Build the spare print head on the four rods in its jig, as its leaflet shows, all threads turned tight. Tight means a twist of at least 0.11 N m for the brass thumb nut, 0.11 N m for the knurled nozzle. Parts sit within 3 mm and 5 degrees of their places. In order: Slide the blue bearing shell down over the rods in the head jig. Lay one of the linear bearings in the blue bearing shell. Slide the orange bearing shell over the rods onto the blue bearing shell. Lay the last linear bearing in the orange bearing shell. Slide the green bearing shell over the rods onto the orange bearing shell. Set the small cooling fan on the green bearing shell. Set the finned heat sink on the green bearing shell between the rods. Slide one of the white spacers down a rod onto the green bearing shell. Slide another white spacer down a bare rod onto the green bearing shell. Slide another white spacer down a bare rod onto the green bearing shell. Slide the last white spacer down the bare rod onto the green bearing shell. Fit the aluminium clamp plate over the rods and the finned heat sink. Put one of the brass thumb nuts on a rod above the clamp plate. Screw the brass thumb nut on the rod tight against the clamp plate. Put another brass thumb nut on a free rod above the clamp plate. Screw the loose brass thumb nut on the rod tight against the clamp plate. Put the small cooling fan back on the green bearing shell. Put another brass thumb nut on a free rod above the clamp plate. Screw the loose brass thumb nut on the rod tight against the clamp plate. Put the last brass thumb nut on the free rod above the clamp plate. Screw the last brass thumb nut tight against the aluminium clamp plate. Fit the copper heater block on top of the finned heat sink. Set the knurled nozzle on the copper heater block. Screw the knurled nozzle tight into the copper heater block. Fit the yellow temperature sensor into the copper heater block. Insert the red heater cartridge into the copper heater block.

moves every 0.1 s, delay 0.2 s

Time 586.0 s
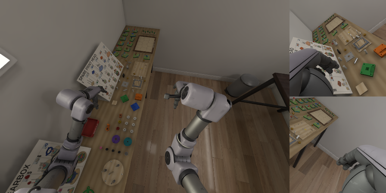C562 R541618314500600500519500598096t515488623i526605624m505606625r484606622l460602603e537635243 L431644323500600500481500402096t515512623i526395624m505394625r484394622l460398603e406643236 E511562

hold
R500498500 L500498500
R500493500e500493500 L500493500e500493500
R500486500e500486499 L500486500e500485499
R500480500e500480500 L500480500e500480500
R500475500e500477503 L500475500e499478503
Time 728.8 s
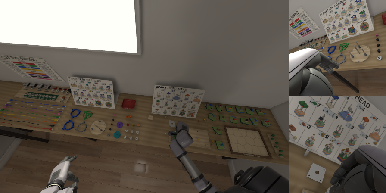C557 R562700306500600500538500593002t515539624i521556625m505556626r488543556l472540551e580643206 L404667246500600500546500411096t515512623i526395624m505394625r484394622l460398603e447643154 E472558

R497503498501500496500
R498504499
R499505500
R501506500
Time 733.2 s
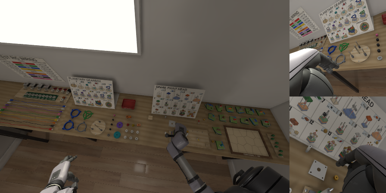C557 R561705305506600502538496593068t515490624i526603625m505544578r489540566l473538559e575644206 L404667246500600500546500411096t515512623i526395624m505394625r484394622l460398603e447643154 E472558

Ri500502499m500500499
hold
R502497500500498500500t500508501i500498500
R508491501500494501500t500512502i499496500
R515490501500489503500t500513501i499494499
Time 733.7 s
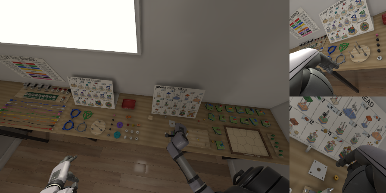C557 R561705305506600502538496593069t515488623i525601626m505544575r489540566l473538559e575644206 L404667246500600500546500411096t515512623i526395624m505394625r484394622l460398603e447643154 E472558

R521496501500484505500t500511496i499495498
R525503501499481506500t500511491
R527507502499480506500t500510487i499495497
R526511503499479506500t500510488i499493493
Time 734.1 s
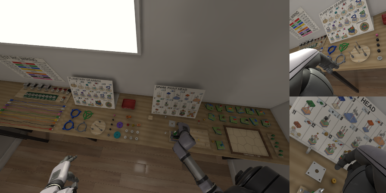C557 R566703306502600502523498597049t515503624i525592626m505544575r489540566l473538559e589640206 L404667246500600500546500411096t515512623i526395624m505394625r484394622l460398603e447643154 E472558

R526514502498479506500t500510493i499491489
R526515502497479506500t500510497i499491487
R526517502497479506500i499491492
R526518502497480505500t500505499i499491496
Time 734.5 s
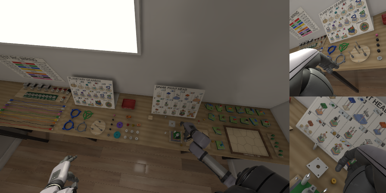C557 R577707306493600499493500600031t515517609i524583618m505544575r489540566l473538559e614629214 L404667246500600500546500411096t515512623i526395624m505394625r484394622l460398603e447643154 E472558

R524518502496482504500i499490499
R521517502496484504500t500501500i499495500
R519518502496485503500i499495500
R518519501497485503500
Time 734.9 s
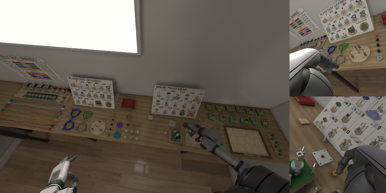C557 R588715307487599491463503593017t515525608i523570610m505544575r489540566l473538559e627620226 L404667246500600500546500411096t515512623i526395624m505394625r484394622l460398603e447643154 E472558

R513517501497488503500t500501500i500497500
R507512501498493502500t500503500
R502507500499496501500t501502499i500496498m500500499
Rt500499500i500500499m500500499
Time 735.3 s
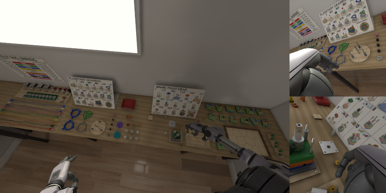C557 R596722308485598484445505584014t515525608i523565610m505544575r489540566l473538559e629618238 L404667246500600500546500411096t515512623i526395624m505394625r484394622l460398603e447643154 E472558

Rt500499500m500499500
Rt500501500i500502501m500500501
R499501500t500502500
R495515495
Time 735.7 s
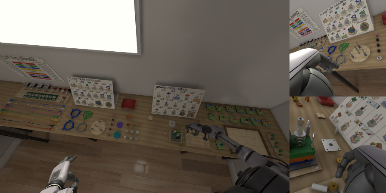C557 R596724308485597483442505582012t516526608i522564609m505543574r489540566l473538559e628619240 L404667246500600500546500411096t515512623i526395624m505394625r484394622l460398603e447643154 E472558

R489532489
R489528489
R495511496
hold
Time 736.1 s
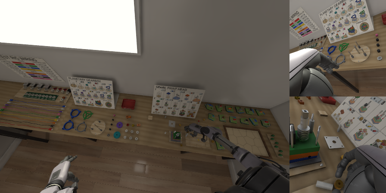C557 R594731306485597483442505582011t516528608i523565609m505544575r489540566l473538559e623625238 L404667246500600500546500411096t515512623i526395624m505394625r484394622l460398603e447643154 E472558

hold
hold
hold
Rt500502500i500498500
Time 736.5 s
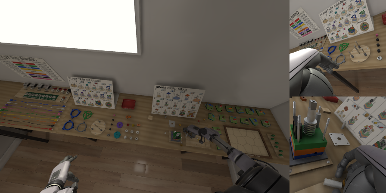C557 R593734305485597483442505582011t516528608i523565609m505544575r489540566l473538559e620628238 L404667246500600500546500411096t515512623i526395624m505394625r484394622l460398603e447643154 E472558

Rt500504500i500495500
hold
Rt500503500i500495500
Rt500502500i500495500
Rt500502500i500495500
Rt500503500i500495500
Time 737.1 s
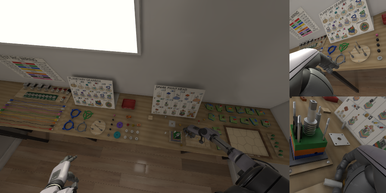C557 R593734305485597483442505582005t516532608i522560609m505544575r489540566l473538559e620628238 L404667246500600500546500411096t515512623i526395624m505394625r484394622l460398603e447643154 E472558

Rt500504500i500495500
Rt500500499i500499500
R500501499t500502498i500498498m500500498r500500499l500500499
Rt501503498i500497497m500500497r500500497l500500497
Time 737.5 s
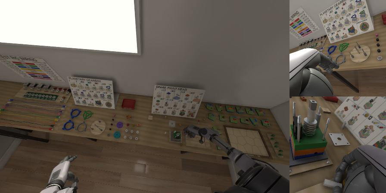C557 R593734305485597483442505582000t516534609i521554610m505544575r489540566l473538559e621628238 L404667246500600500546500411096t515512623i526395624m505394625r484394622l460398603e447643154 E472558

Rt501505499i500496498m500500497
R500500500m500500497r500500497l500500498
Ri500495498m500500497r500500497l500500498
Rt501505498m500500497l500500498
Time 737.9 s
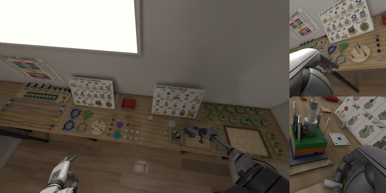C557 R593734304485597483442505582000t516534608i521554609m505544572r489540563l473538557e620628238 L404667246500600500546500411096t515512623i526395624m505394625r484394622l460398603e447643154 E472558

R501496497500500497500m500500497r500500497l500500498
R503483492502499491500
R503472488503499487500m500500497r500501497l500501498
R502471488505500484500
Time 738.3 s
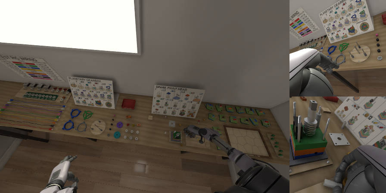C557 R593733304487598483443506582000t516535608i521554610m505544568r489540560l473538554e621627237 L404667246500600500546500411096t515512623i526395624m505394625r484394622l460398603e447643154 E472558

R501475490506501483500m500500497r500501498l500501498
R501479490507502483500
R501478490508502481500
R499477491511502476500m500501499r500501499l500501499
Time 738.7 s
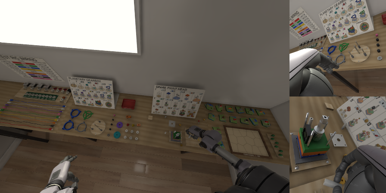C557 R595722299508599489444514582000t516535608i521554610m505544565r488541557l473539552e625621224 L404667246500600500546500411096t515512623i526395624m505394625r484394622l460398603e447643154 E472558

R496475493515503473500
R490475495519504472500
R484476497522503472500
R476479499524502473500
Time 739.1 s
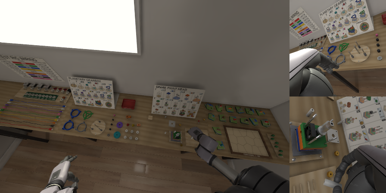C557 R596711296540592503453518586000t516535608i521554610m505545563r488542556l472540551e619624210 L404667246500600500546500411096t515512623i526395624m505394625r484394622l460398603e447643154 E472558

R471483501525500476500
R464486500525497479500
R458490499525494482500
R455495498524493485500
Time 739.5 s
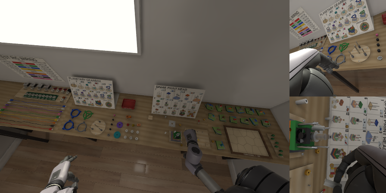C557 R588701297571565528460504592000t516535608i521554610m505545563r488543556l472540551e596633196 L404667246500600500546500411096t515512623i526395624m505394625r484394622l460398603e447643154 E472558

R453501497523491487500
R457507496519491491500
R474514497511494495500
R487516499505497498500
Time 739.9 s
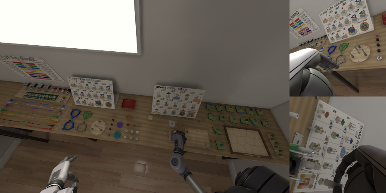C557 R569697297579532553450483585000t516535608i521554610m505545563r488543556l472540551e581638195 L404667246500600500546500411096t515512623i526395624m505394625r484394622l460398603e447643154 E472558

R496510500
hold
R500501500
hold
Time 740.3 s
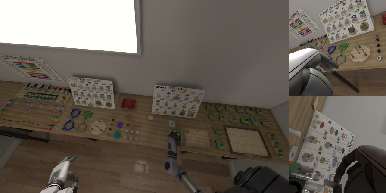C557 R562702296577523560445476580000t516535608i521554610m505545563r488543556l472540551e576641200 L404667246500600500546500411096t515512623i526395624m505394625r484394622l460398603e447643154 E472558

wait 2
R500500500500500499500
R499502500500500496500
R498503500500500495500
R499503500
